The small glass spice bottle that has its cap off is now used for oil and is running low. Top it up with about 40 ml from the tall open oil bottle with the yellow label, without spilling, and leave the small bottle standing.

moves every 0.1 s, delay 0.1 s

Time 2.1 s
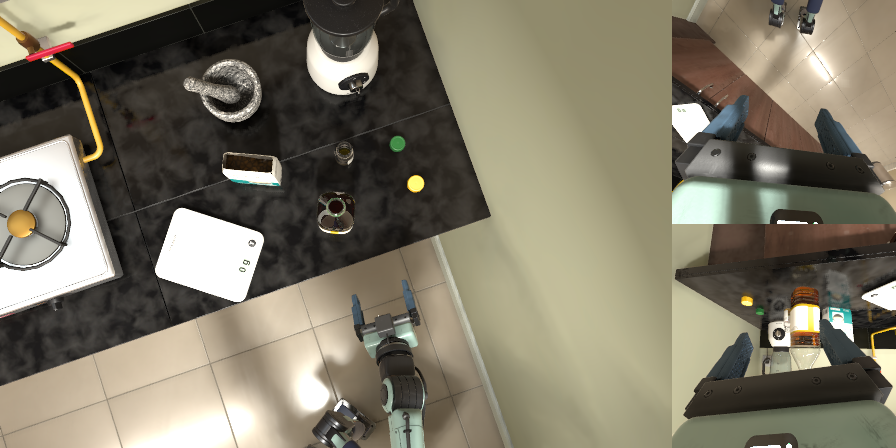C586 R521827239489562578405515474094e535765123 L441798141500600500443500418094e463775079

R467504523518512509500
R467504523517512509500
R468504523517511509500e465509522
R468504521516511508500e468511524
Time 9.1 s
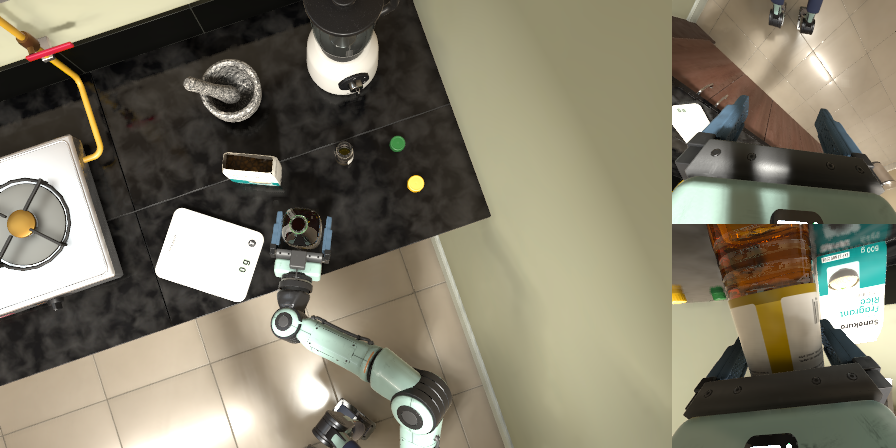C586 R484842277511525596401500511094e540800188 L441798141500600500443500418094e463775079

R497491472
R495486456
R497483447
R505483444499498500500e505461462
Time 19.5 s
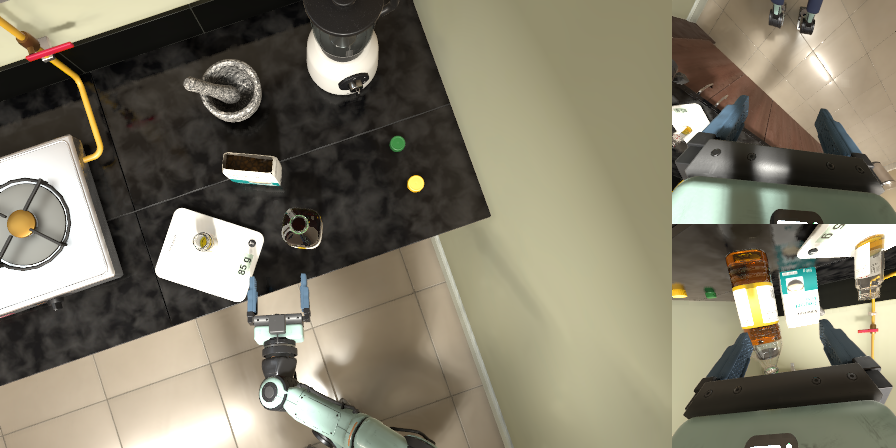C586 R474832245500529596400501500094e534777164 L441798141500600500443500418094e463775079

R522497504503513501500
R513499503
hold
hold
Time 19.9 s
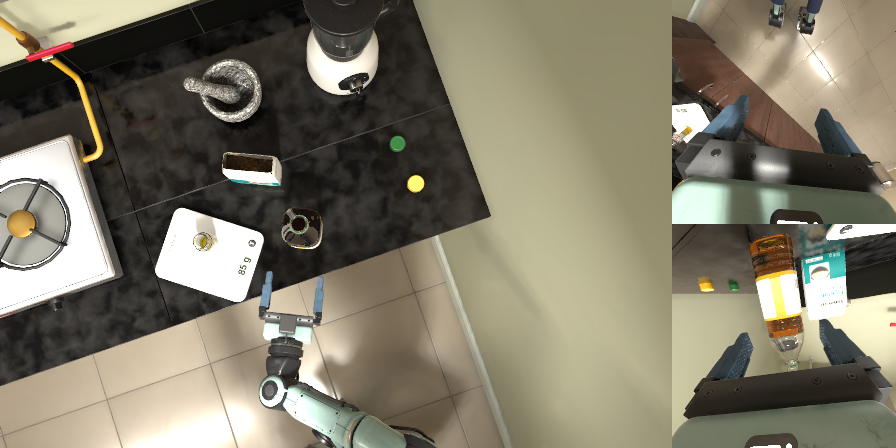C586 R480831246511526596401500511094e534778165 L441798141500600500443500418094e463775079

hold
R501504510
R502509520
R504514532
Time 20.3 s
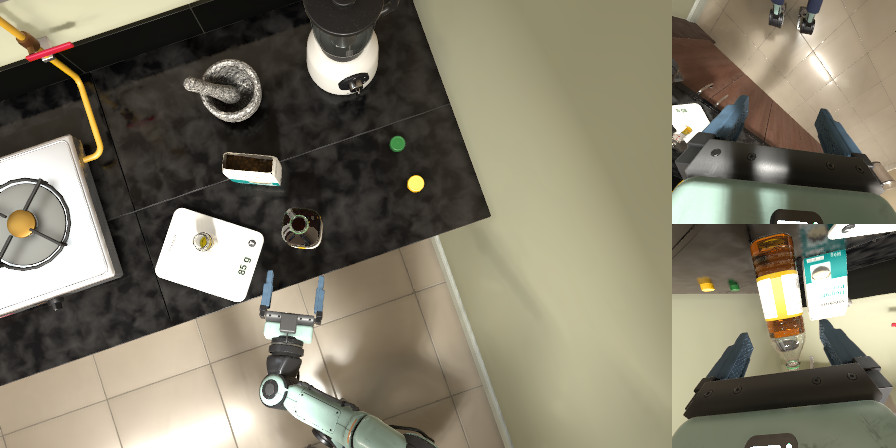C586 R480832248511526596401500511094e534779167 L441798141500600500443500418094e463775079

R504516537e498517524
R504516539
R505515539
R504512536
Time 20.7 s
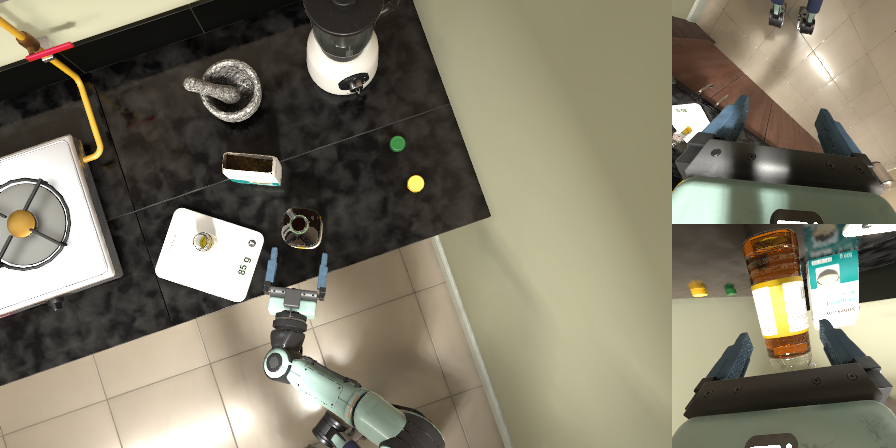C586 R482837260511526596401500512094e533783173 L441798141500600500443500418094e463775079

R504510532
R502508527
R502507524
R502506522
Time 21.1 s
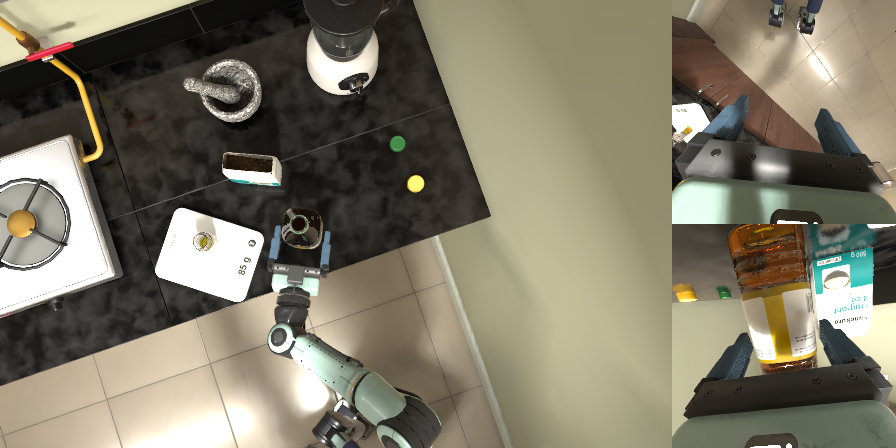C586 R483840271511526596401500511094e532789179 L441798141500600500443500418094e463775079

R502505519
R502504513
hold
hold
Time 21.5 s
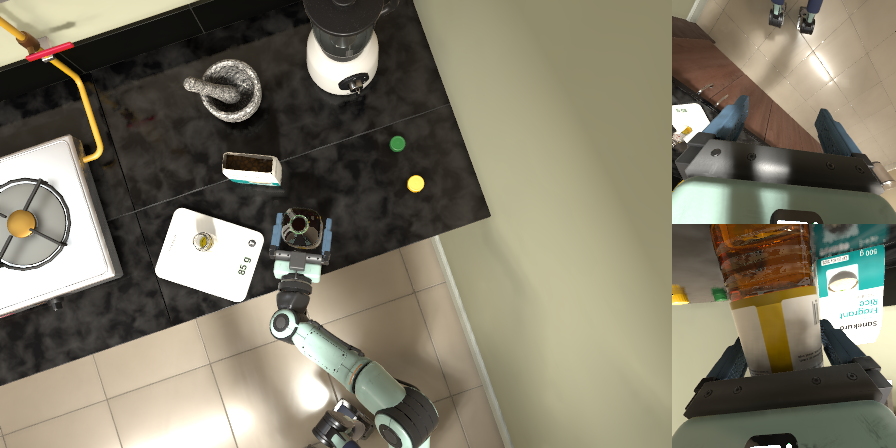C586 R484842277511526596401500511094e532792182 L441798141500600500443500418094e463775079

hold
R500500500500500500495
hold
R500500500500500500495
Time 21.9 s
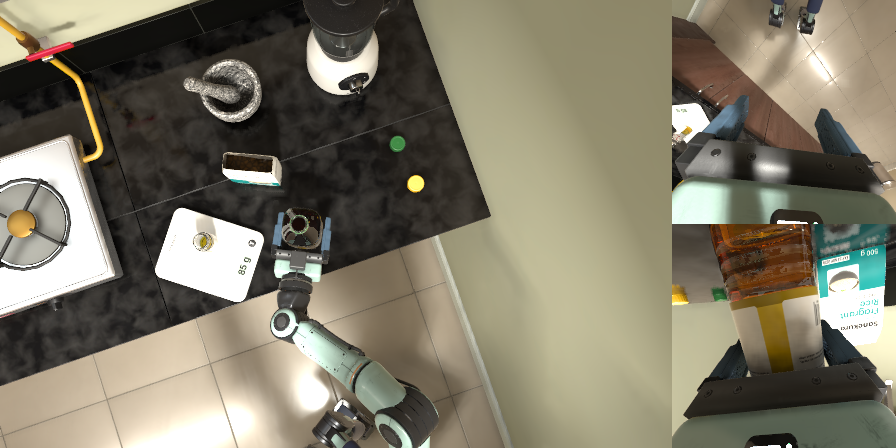C586 R484842277511526596401500511089e532792182 L441798141500600500443500418094e463775079

hold
R500500500500500500495
hold
R500501500500500500495
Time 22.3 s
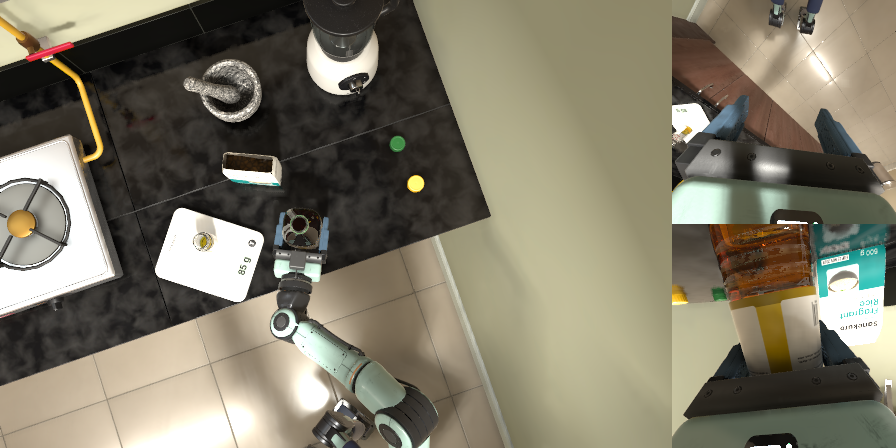C586 R484842277511526596401500511081e532792182 L441798141500600500443500418094e463775079

hold
R500499500
R500489499500500500495
R498479498499500501500
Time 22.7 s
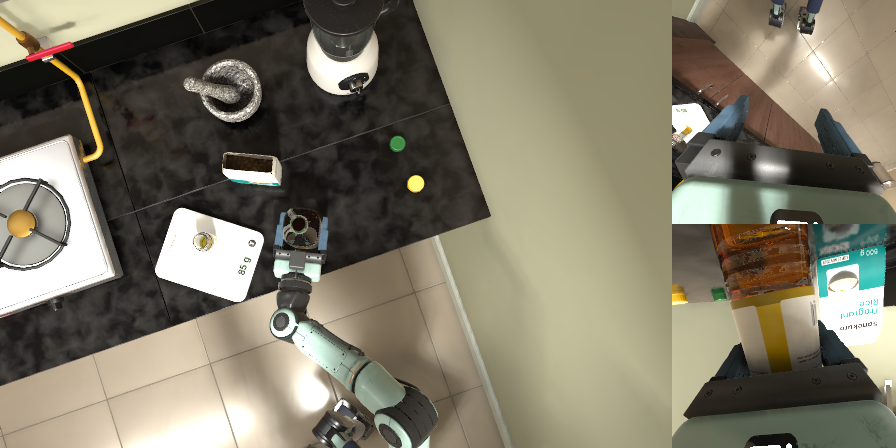C586 R484842277511526596401500511078e532792182 L441798141500600500443500418094e463775079

R487470493497497504505
R473469486493493507500
R462476479490489509500
R459484477488488509505
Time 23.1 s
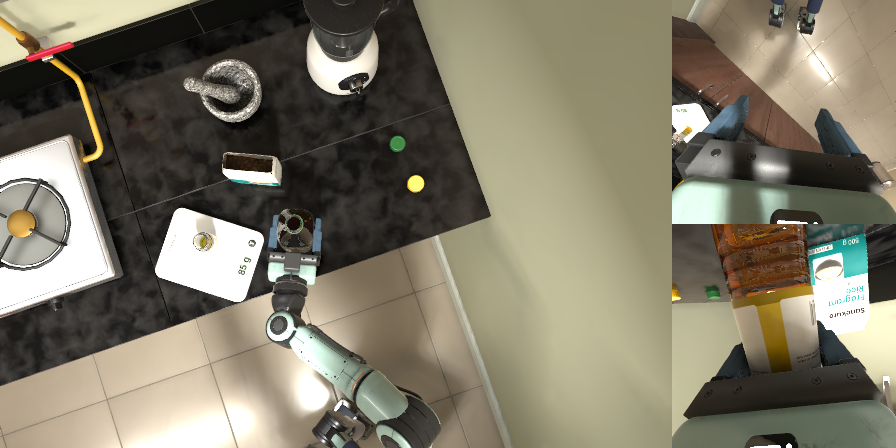C586 R477834273503534594400495505077e532787177 L441798141500600500443500418094e463775079

R459489477487488510500
R458493477487488510500
R458493476488488510500e500500499
R457495476488488511500e500502502
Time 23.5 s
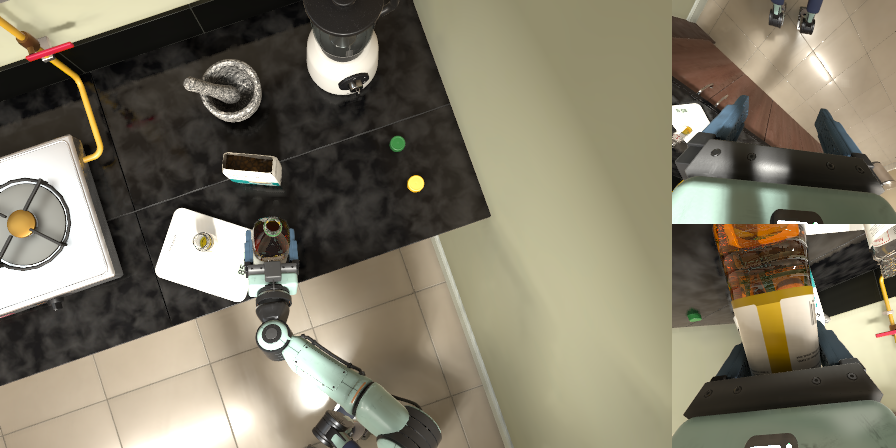C586 R462831266485547587402483492077e532785175 L441798141500600500443500418094e463775079

R459498476488489512500e499503503
R459500477488490513500
R458502476489490513500
R457503475489489513500
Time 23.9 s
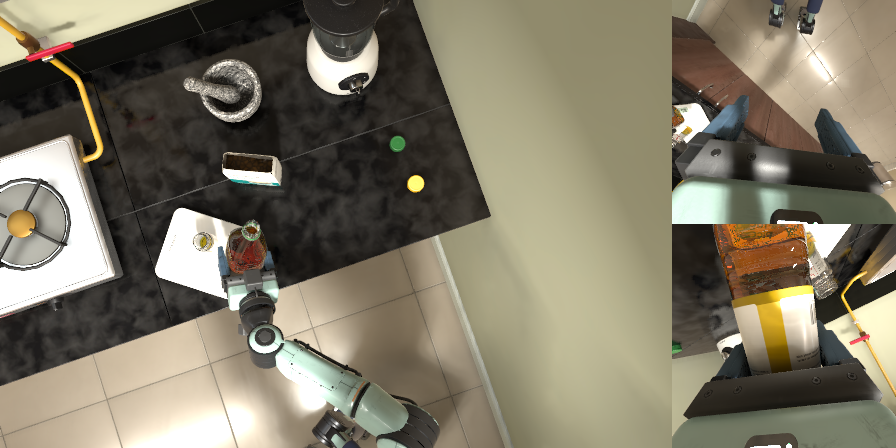C586 R448831258467555577407467484077e531787176 L441798141500600500443500418094e463775079

R459503475489489513500
R459503475489489514500
R459504476489490514500
R459506475489491515500
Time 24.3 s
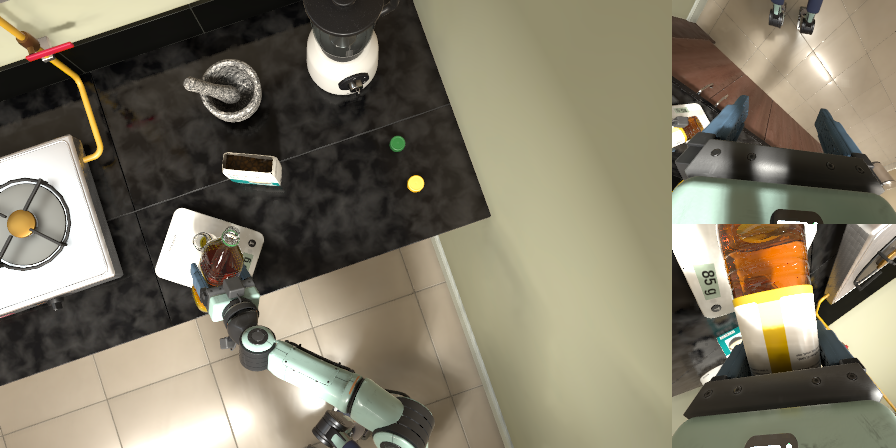C586 R435833251451558566415452478077e530789178 L441798141500600500443500418094e463775079

R459509476489492515500
R459511475490492516500
R459512475490492517500
R460513476490493517500
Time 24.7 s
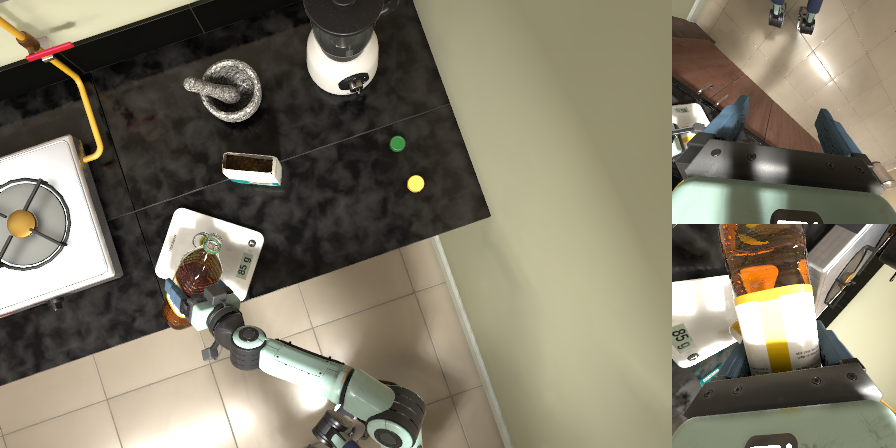C586 R421837243435554553427435477077e527794182 L441798141500600500443500418094e463775079

R463513477490493516500
R466511478490494514500
R475510482490495512500
R483510486490497510500e496515509
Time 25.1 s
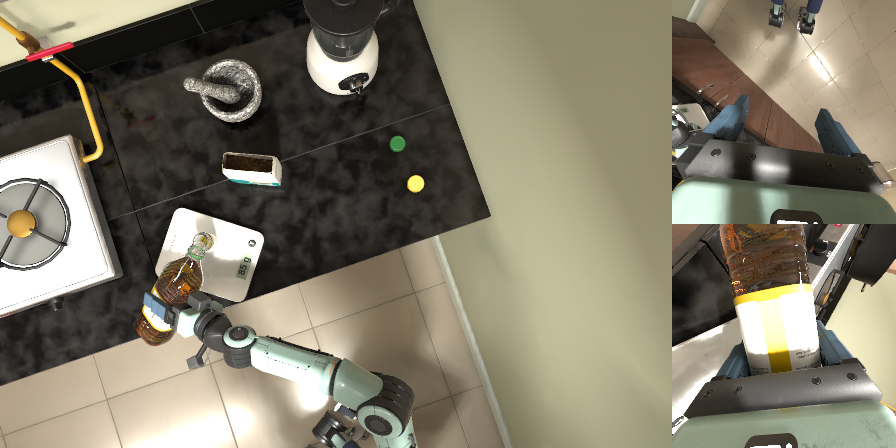C586 R406842235421546540444419482077e522801187 L441798141500600500443500418094e463775079

R492509491491499508500e500512508
R496508493491500506500e501509507
R498505495493500505500e501505504
R499505495493500504500e501504503
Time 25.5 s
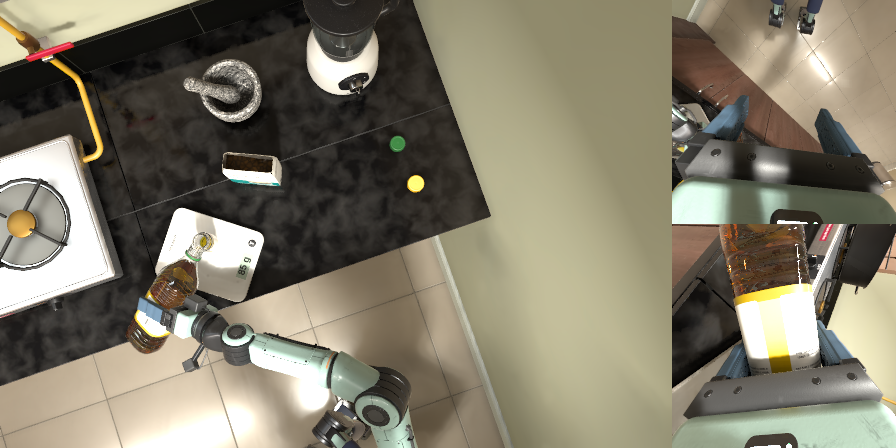C586 R404845233417543535450414489077e522804189 L441798141500600500443500418094e463775079

R499504497494500503500e501504503
R500503497495500503500
R500500498497500502500
hold
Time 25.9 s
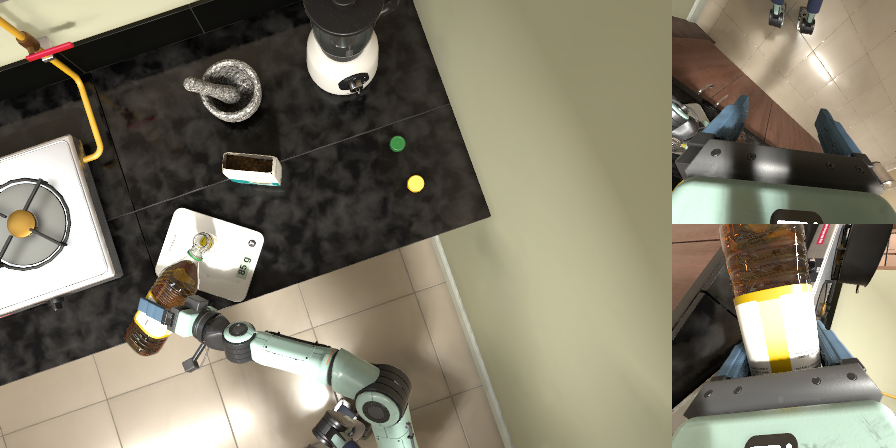C586 R403847232415542532454412495077e523806190 L441798141500600500443500418094e463775079

hold
hold
hold
hold
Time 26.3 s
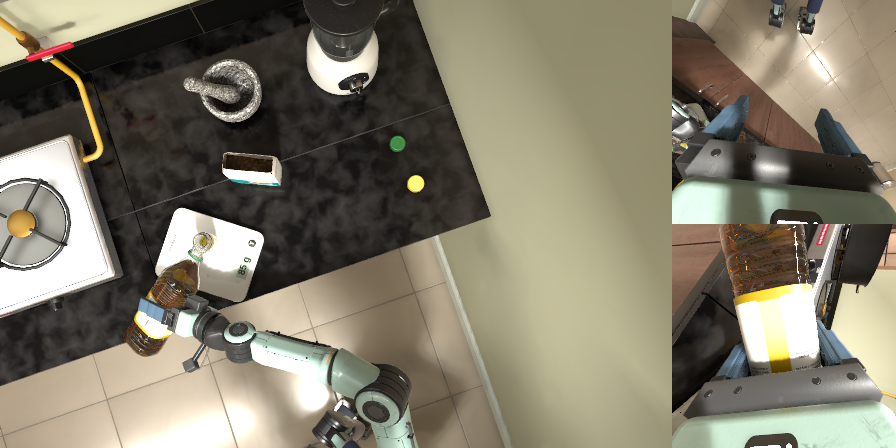C586 R403847232415542532454411495077e523806190 L441798141500600500443500418094e463775079

hold
hold
hold
hold
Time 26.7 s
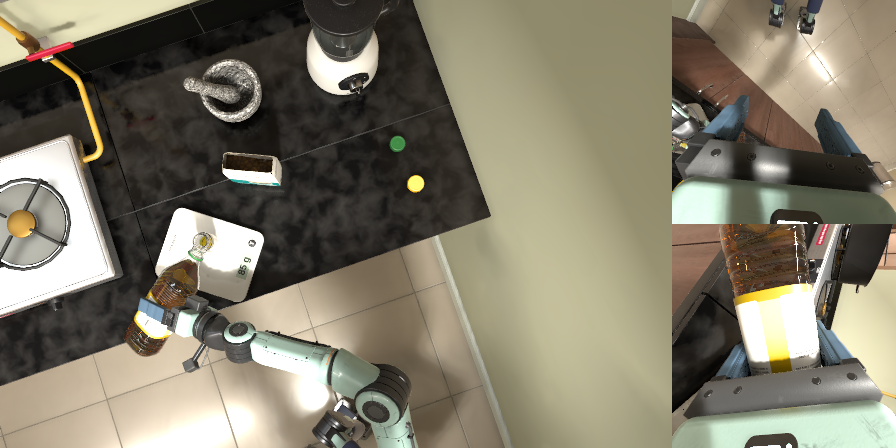C586 R403847232415542532454411495077e523806190 L441798141500600500443500418094e463775079

R501498499499500501500
hold
hold
hold
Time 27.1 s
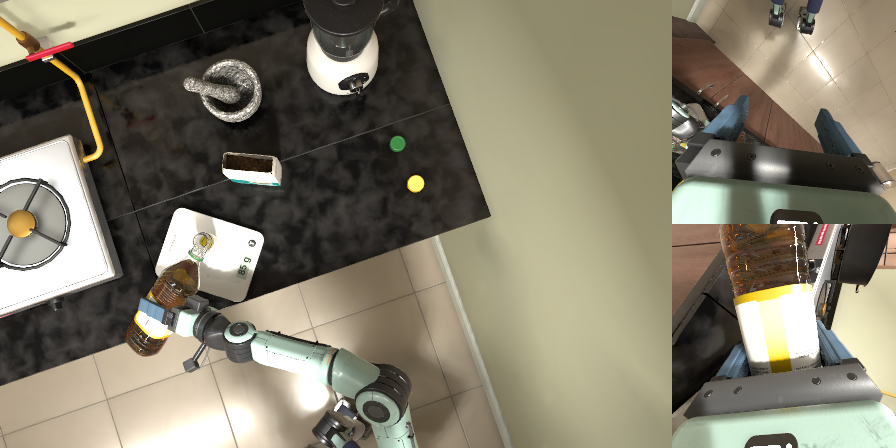C586 R403847232415542532454411495077e523806190 L441798141500600500443500418094e463775079

hold
R500498499
hold
hold
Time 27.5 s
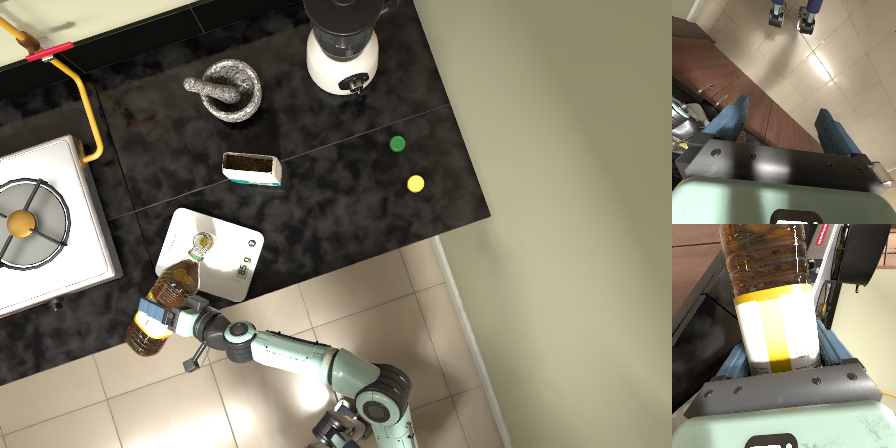C586 R403847232415542532454411495077e523806190 L441798141500600500443500418094e463775079

hold
hold
hold
hold
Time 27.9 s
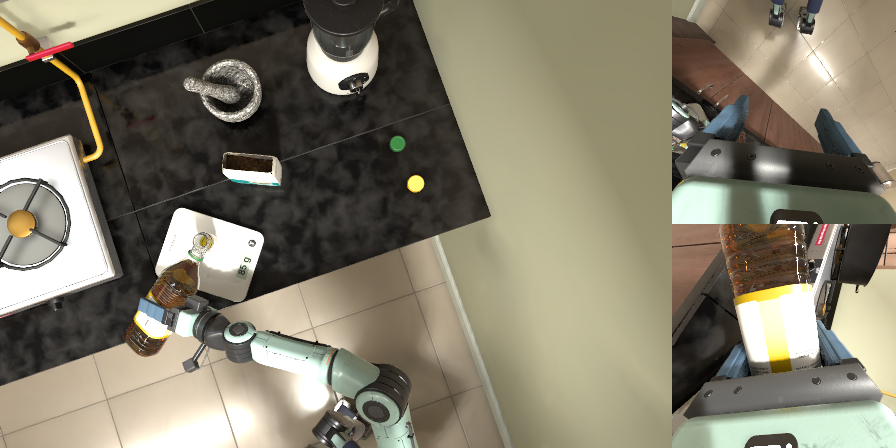C586 R403847232415542532454411495077e523806190 L441798141500600500443500418094e463775079

hold
hold
R500497499499499501500
R499496499498499501500
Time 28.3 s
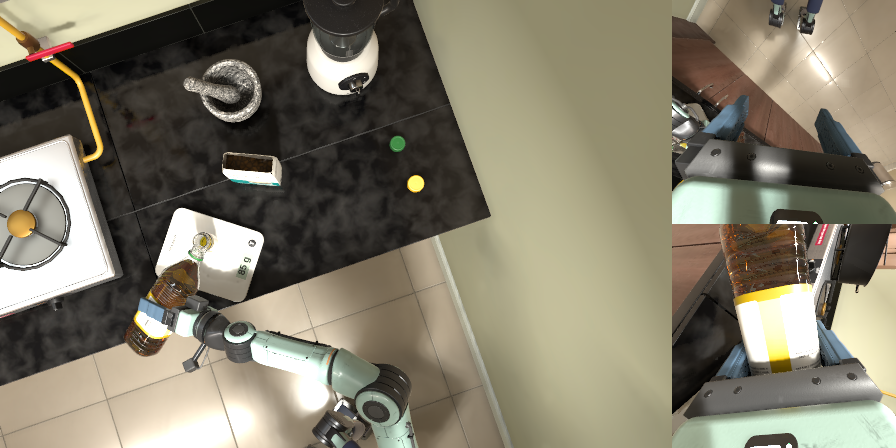C586 R403847232415542532454411495077e523806190 L441798141500600500443500418094e463775079

R498495500497498502500
R497495499495498502500
R497495500495498502500
R497494500495498502500
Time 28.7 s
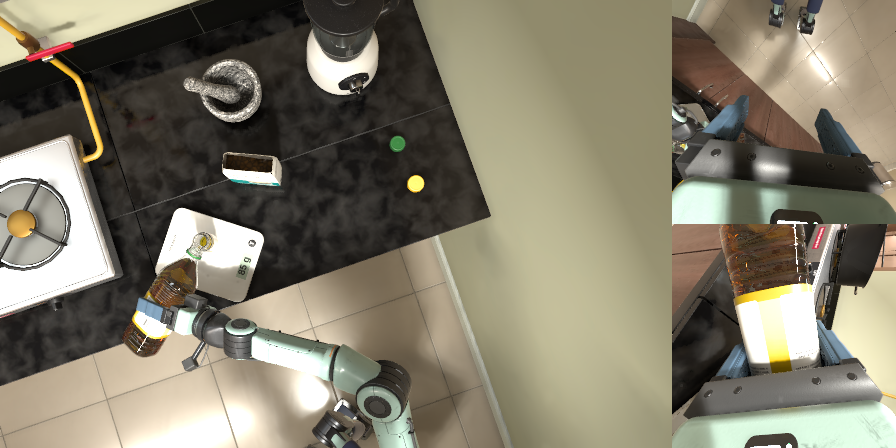C586 R402846232414542528456410499077e523809193 L441798141500600500443500418094e463775079

R498495499
R499496499497499501500
hold
hold
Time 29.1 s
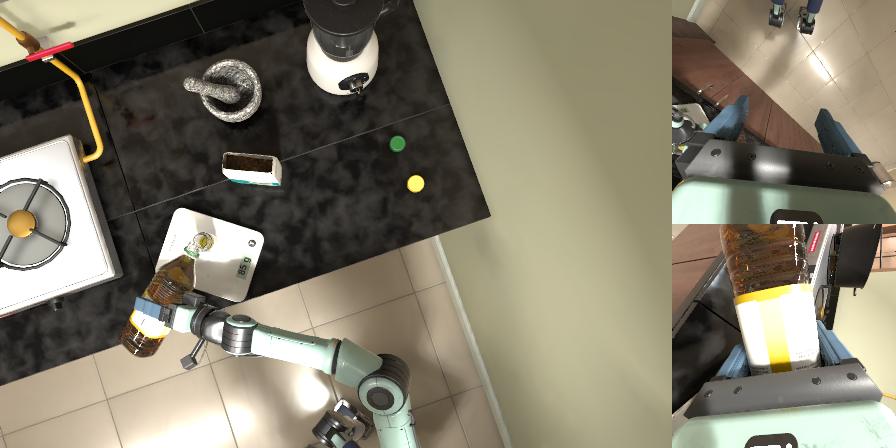C586 R402845232413542525457410501077e524812194 L441798141500600500443500418094e463775079

hold
hold
hold
hold
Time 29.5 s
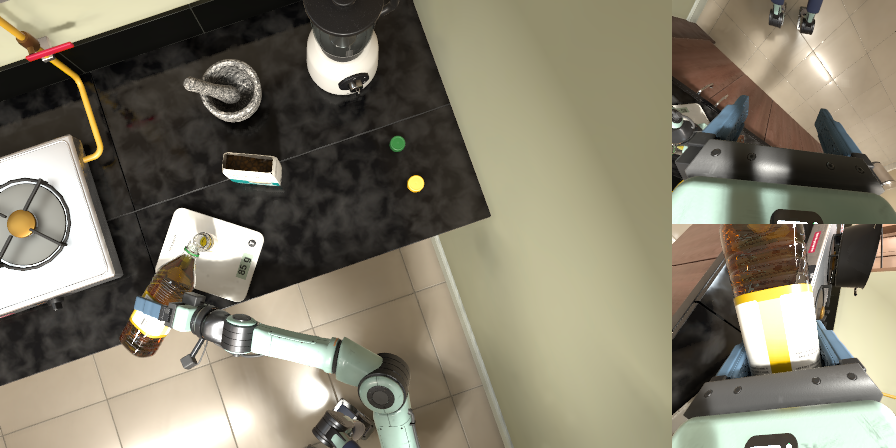C586 R402845232413542525457410501077e524813194 L441798141500600500443500418094e463775079

hold
hold
hold
R500496499499500501500
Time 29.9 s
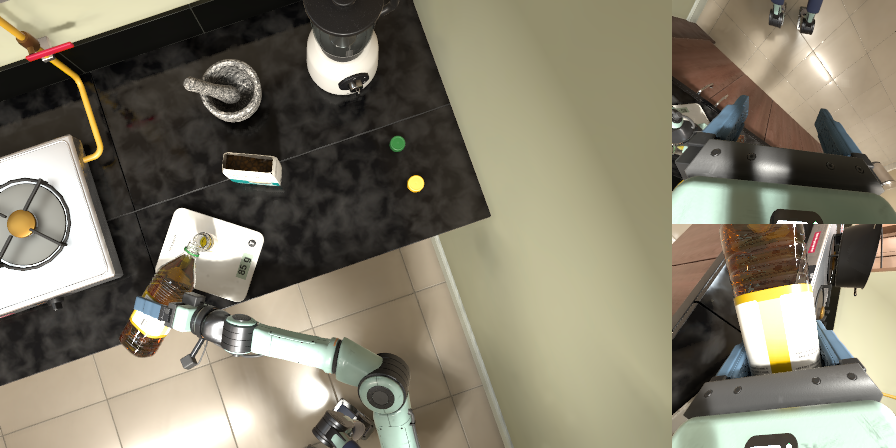C586 R401845232413542525457410501077e524813194 L441798141500600500443500418094e463775079

R500495499498500502500
R500493499496500503500
R500492499495500503500
R500491498495500504500
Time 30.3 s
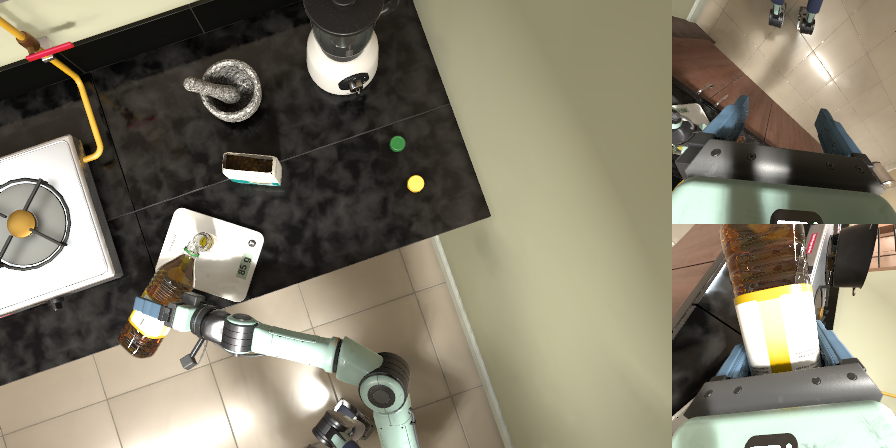C586 R401844232412541524458409503077e524813195 L441798141500600500443500418094e463775079

R500491498495500503500
R501493499497500503500
R500494499498500502500
hold
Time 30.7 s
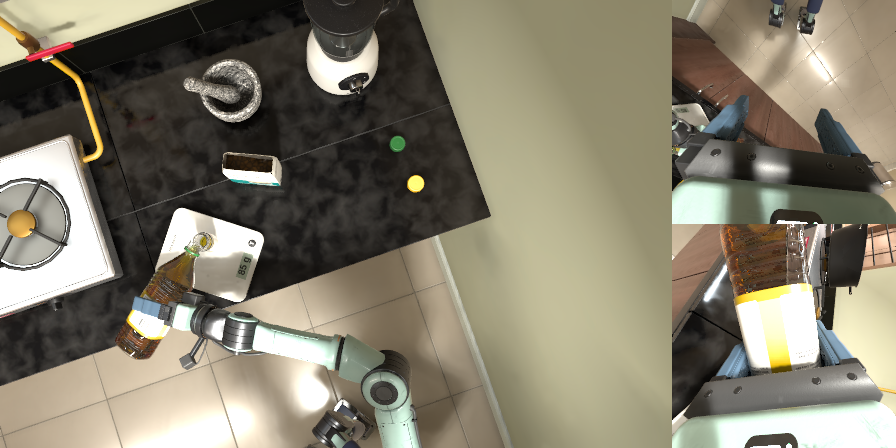C586 R401842231411539522461408508077e525815196 L441798141500600500443500418094e463775079

hold
hold
hold
hold
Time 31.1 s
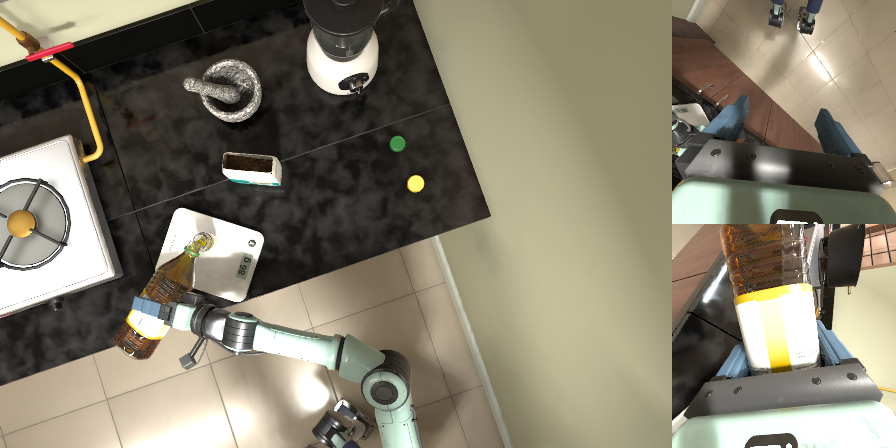C586 R401842231410539522462408508077e525815196 L441798141500600500443500418094e463775079

hold
hold
hold
hold
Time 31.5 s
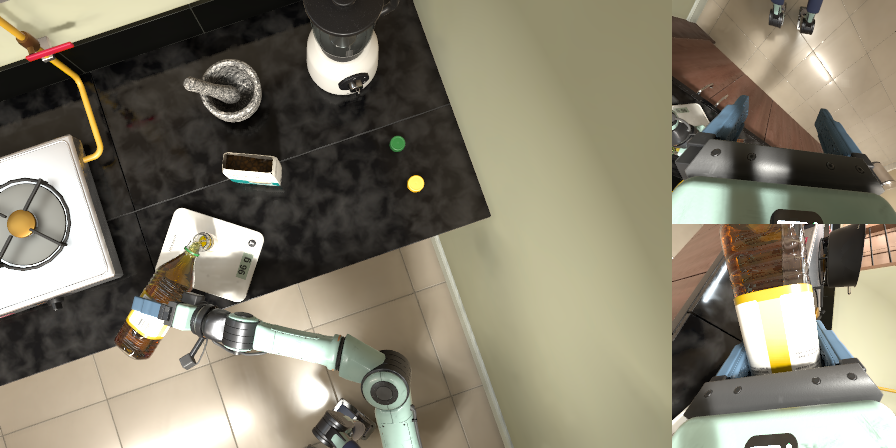C586 R401842231410539522462408508077e525815196 L441798141500600500443500418094e463775079

hold
hold
hold
hold
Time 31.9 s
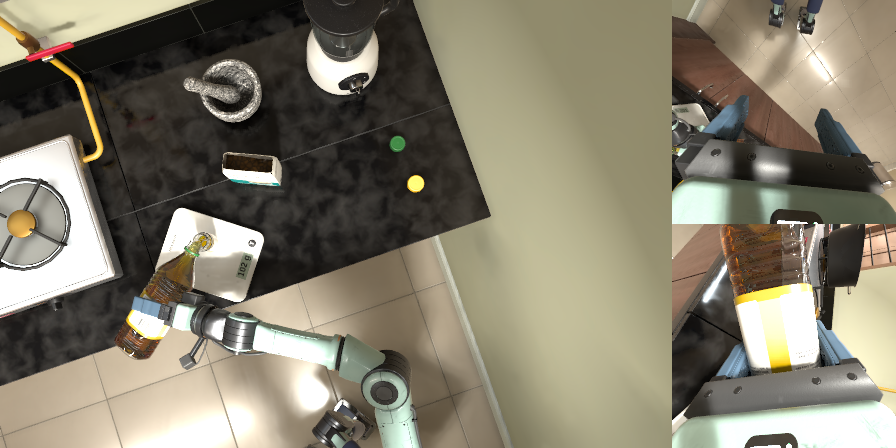C586 R401842231410539522462408508077e525815196 L441798141500600500443500418094e463775079

hold
hold
hold
hold
